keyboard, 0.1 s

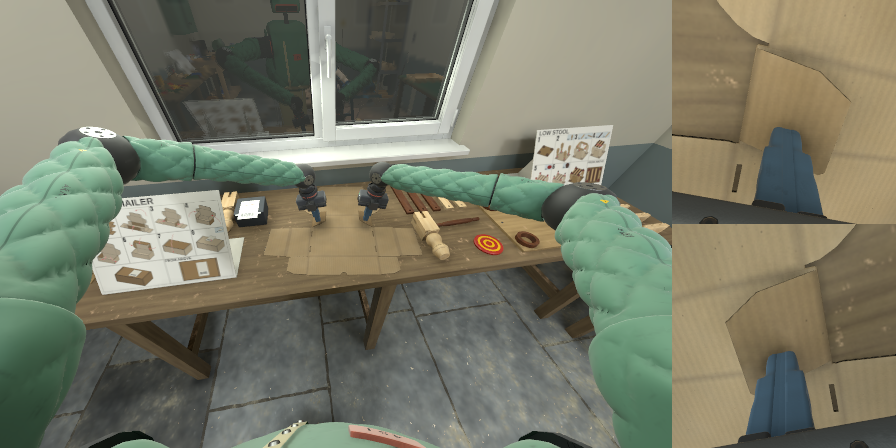R 126 630 700, -18 98 0, 98 18 1, 0. L -77 635 700, 19 98 0, 98 -19 1, 0. Base. Head 0 43. Camera 673, 0 69 72, 100 0 0

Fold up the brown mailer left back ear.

R> d19 r17 s8 l3 L> a17 r17 s4 j3
